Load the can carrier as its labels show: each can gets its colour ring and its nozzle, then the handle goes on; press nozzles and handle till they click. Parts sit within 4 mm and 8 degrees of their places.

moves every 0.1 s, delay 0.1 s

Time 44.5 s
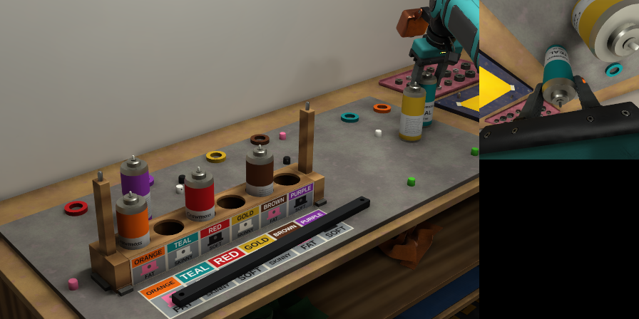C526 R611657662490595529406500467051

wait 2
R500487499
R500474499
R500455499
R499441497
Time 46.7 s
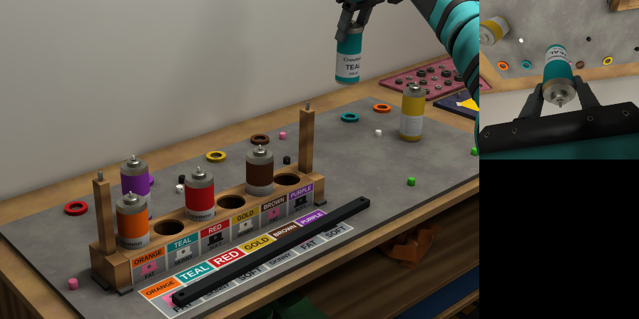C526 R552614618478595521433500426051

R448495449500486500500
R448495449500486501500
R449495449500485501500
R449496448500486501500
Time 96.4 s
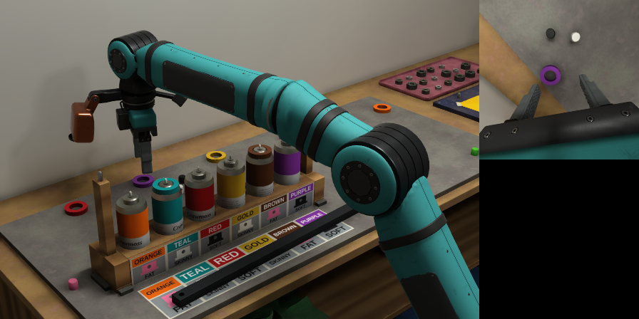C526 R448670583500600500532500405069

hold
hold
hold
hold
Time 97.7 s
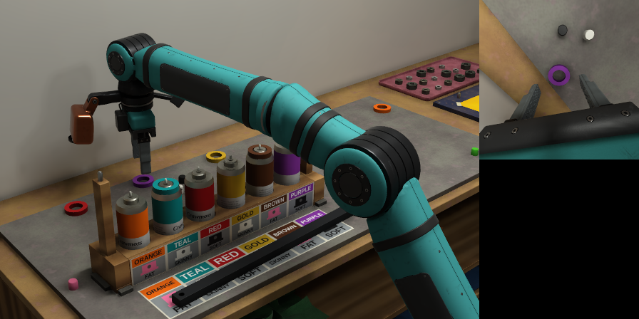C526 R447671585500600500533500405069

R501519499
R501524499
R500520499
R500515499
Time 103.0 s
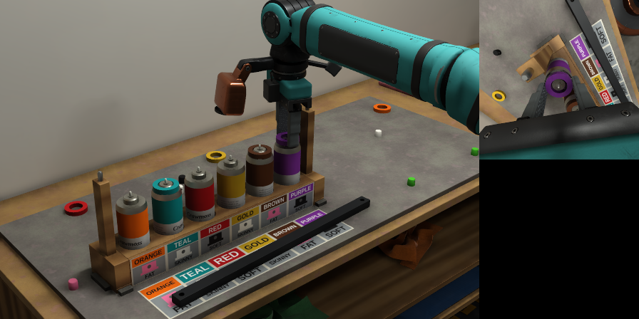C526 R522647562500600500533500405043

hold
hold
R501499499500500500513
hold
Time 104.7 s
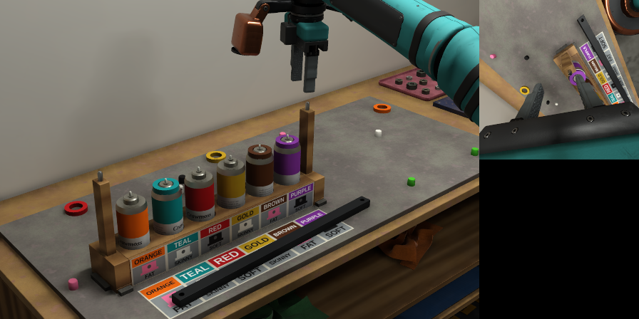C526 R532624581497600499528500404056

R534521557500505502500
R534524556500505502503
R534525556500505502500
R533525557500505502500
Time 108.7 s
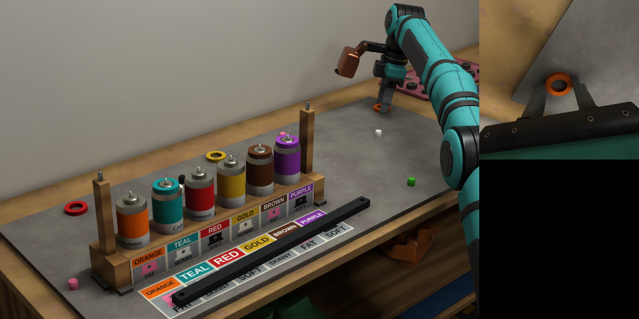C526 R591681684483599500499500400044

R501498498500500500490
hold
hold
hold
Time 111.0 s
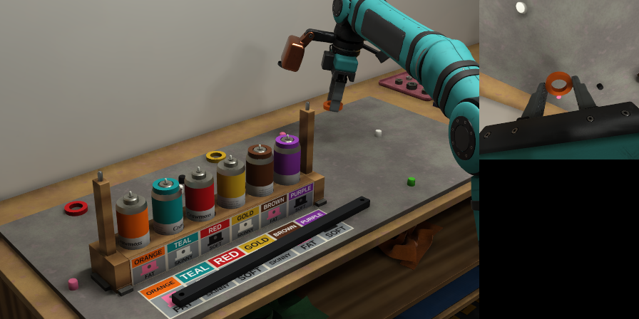C526 R547657627483599500499500400044

R459485444
R459486444
R458486444
R458486444
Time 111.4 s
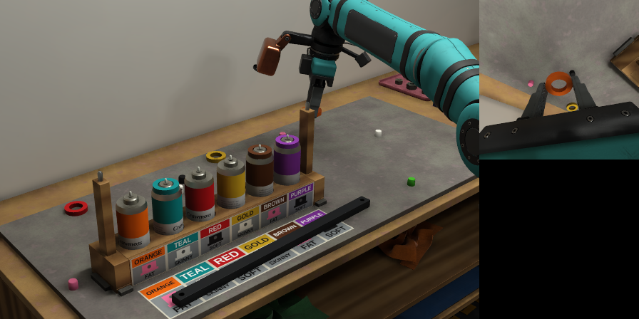C526 R534653611483599500499500400044

R458486444
R458485444
R458486444
R458486444
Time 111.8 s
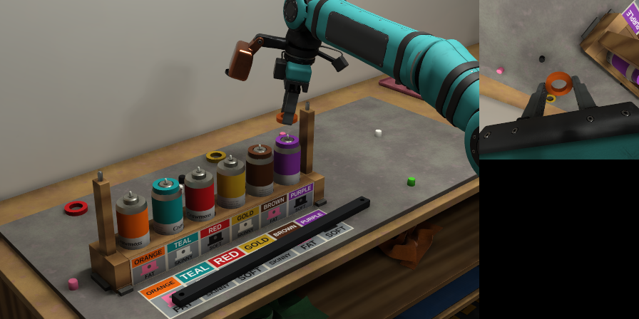C526 R520649592483599500499500400044

R459486444
R459486444
R459485445
R458486444
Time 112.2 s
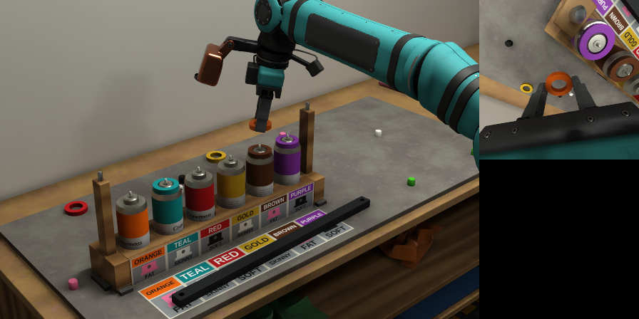C526 R505645574483599501499500400044

R458487444
R458486444
R459486444
R458486444
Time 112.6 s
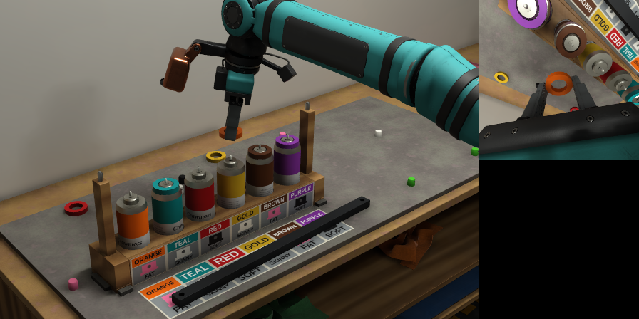C526 R491640555483599501499500400044

R458487444
R458486445
R459486445
R459486445
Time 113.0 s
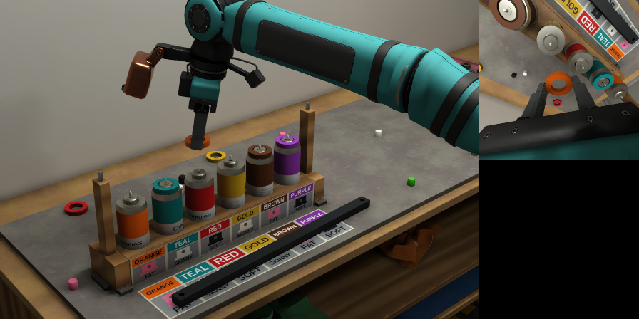C526 R476636536483599501499500400044

R459489444
R458492444
R459497445
R462503449
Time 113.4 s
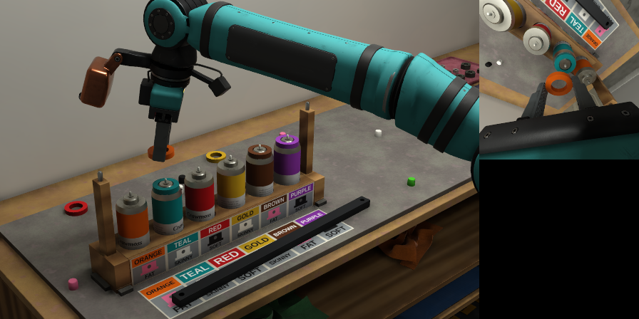C526 R462634518483599501499500400044

R472511461
R482515475
R492512488
hold
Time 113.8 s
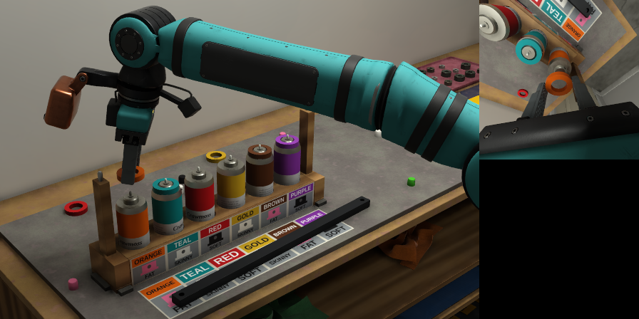C526 R454638507483598500499500400044

R501501499
hold
hold
hold
hold
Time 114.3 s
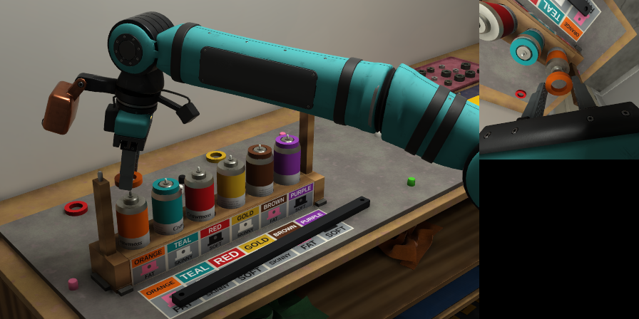C526 R454639507483598500499500400044

hold
R502499501
hold
hold
R501498500
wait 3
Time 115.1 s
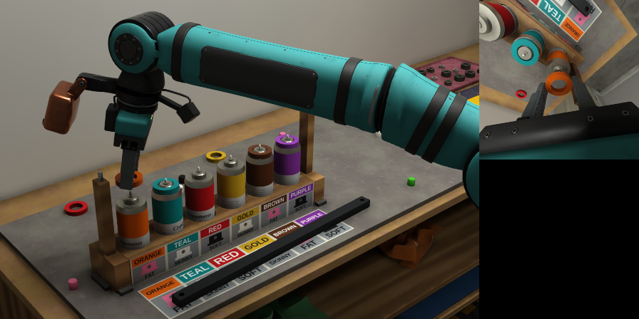C526 R454639507483598500499500400044

R501507500
R501515500
R501520500
R502518500
R502514499
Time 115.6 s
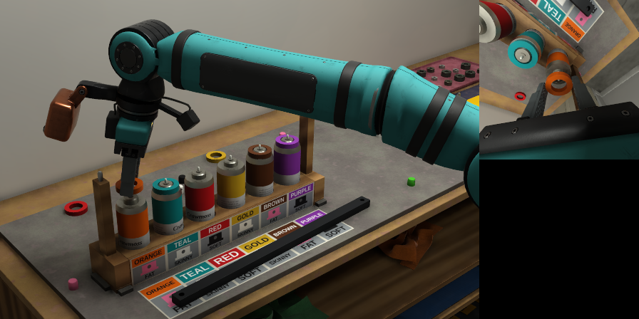C526 R454644507483598500499500400044

R502511499
R501507500
R501503500
hold
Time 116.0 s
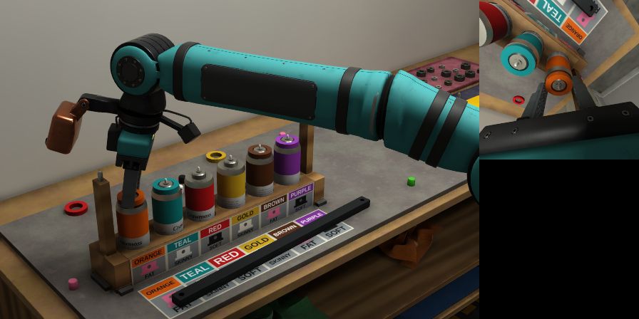C526 R454648507483598500499500400044

hold
R501499500500500500513
hold
hold
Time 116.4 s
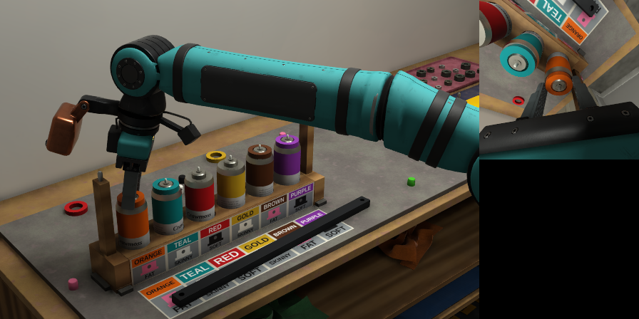C526 R454648507483598500499500400057

hold
R501497499
R501489500
R501480502
R501474512500499499500
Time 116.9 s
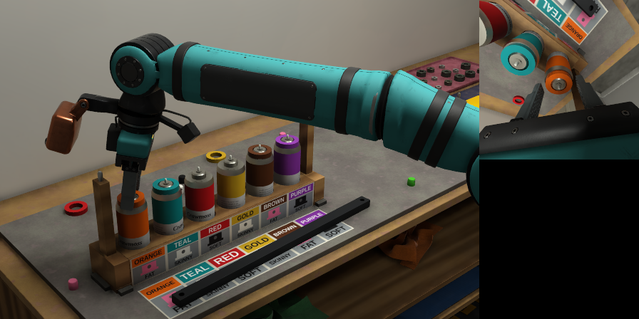C526 R454645507483598500499500400057

R500475524
R497486540500497497500
R493498553500496496506
R487510559500495495500
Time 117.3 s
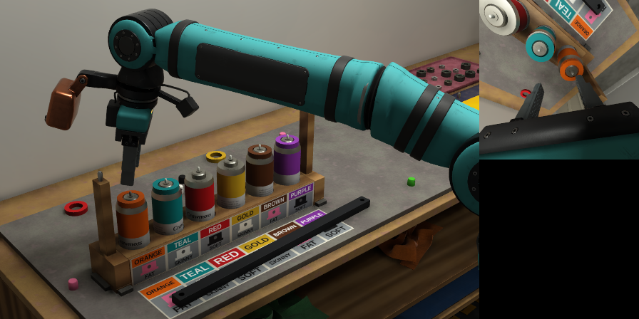C526 R453639518485599500502500400063

R482517559500496495504
R476522554501496495500
R472525550501495495500
R466527545501495495500
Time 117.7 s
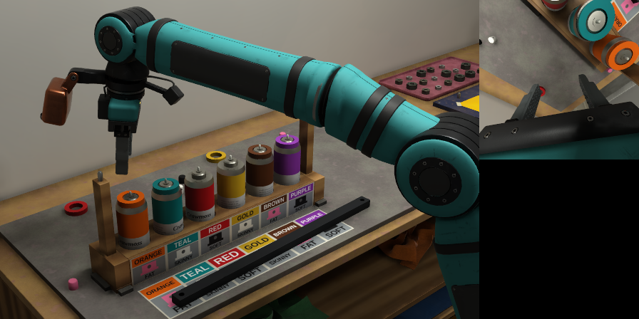C526 R445646538491600499507500400067

R461529542501495496500
R457530536501496496500
R455532531501496496500
R455534525501496496500
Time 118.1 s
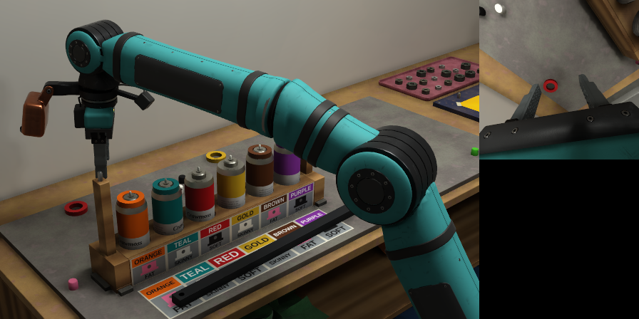C526 R431657551497600499512500401067

R458536520501496497500
R468533513
R480526507500499499500
R492515502
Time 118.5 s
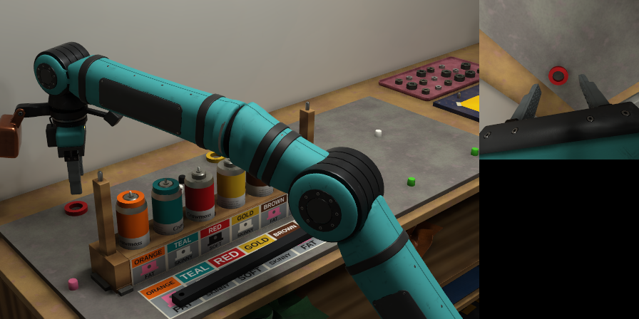C526 R418669557500600500516500401067

hold
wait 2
R501499500
hold
R501505500
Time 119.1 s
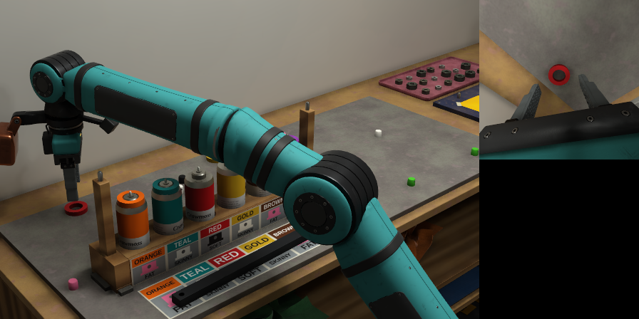C526 R418671557500600500516500401067

R501515500
R501522500
R501522500
R501518499
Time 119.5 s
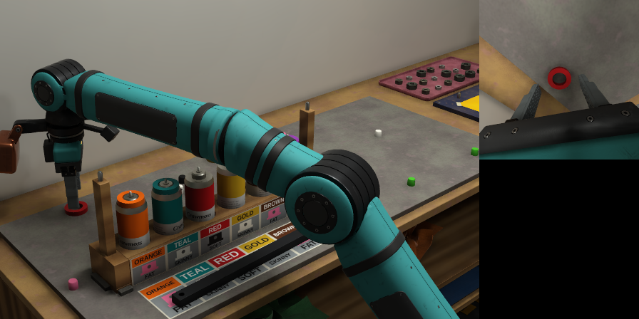C526 R418677557500600500516500401067

R501513499
R501509499
hold
R501501500
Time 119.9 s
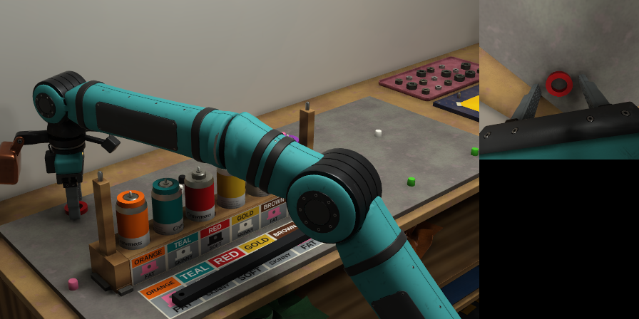C526 R418681557500600500516500401067

hold
R501498500500500500460
R501498500500500500460
R501499500500500500460
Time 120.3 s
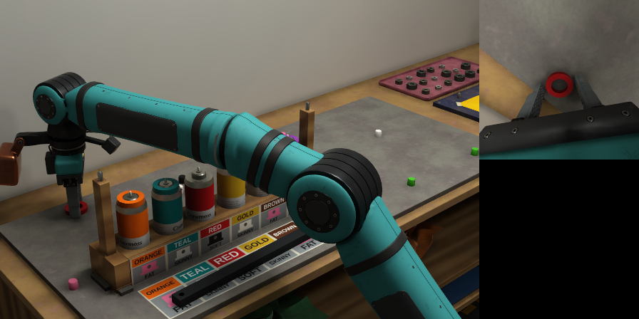C526 R418681557500600500516500401044

R501499499501500500490
R501499499501500500490
R501499499500500500490
hold
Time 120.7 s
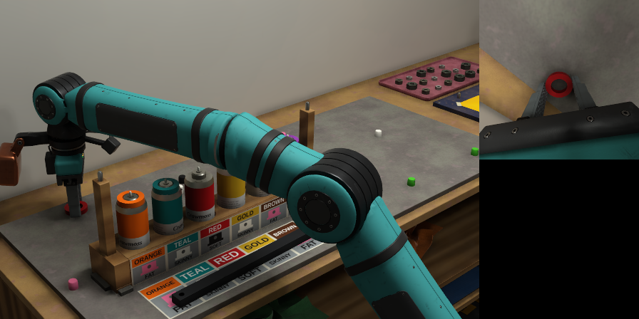C526 R418681557500600500516500401044

hold
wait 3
R501488500
R501475500
R501456500
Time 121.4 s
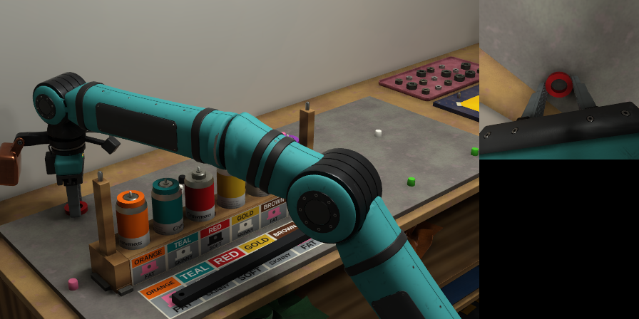C526 R418680557500600500516500401044

R501442499
R502433499
R505430498
R513430494
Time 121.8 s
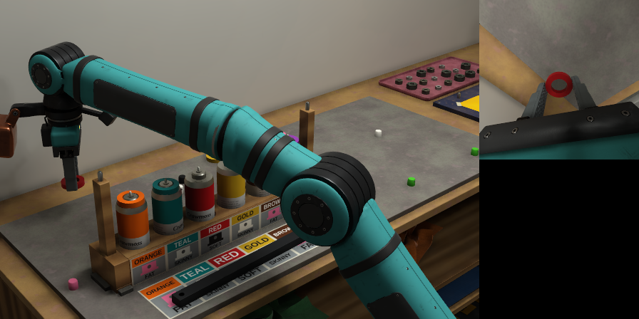C526 R418661557500600500516500401044

R523434490
R537444483
R548455479
R557471475
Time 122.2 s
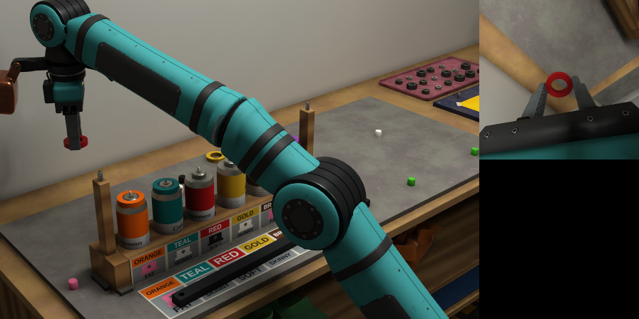C526 R426640554500600500516500401044

R561484473
R563496472
R564501471
R565505471
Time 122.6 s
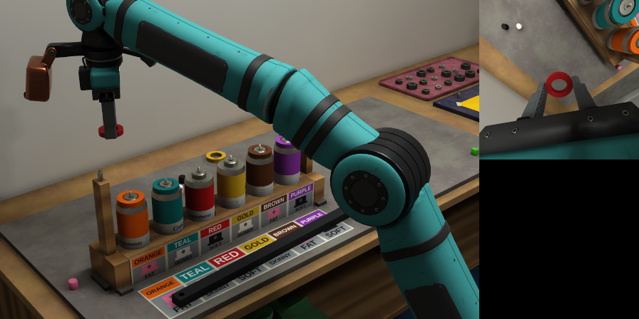C526 R446635545500600500516500401044

R566506471
R565506471
R563506472
R553505477
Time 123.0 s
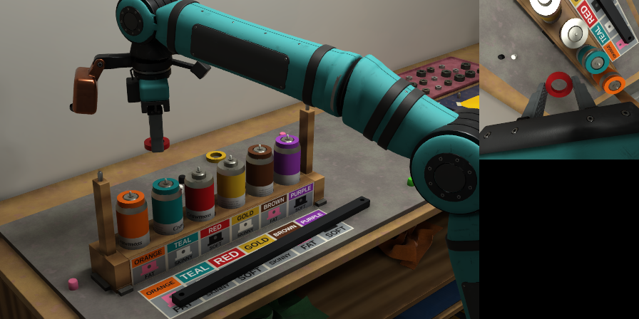C526 R468637535500600500516500401044

R540504482
R523502490
R511500495
hold
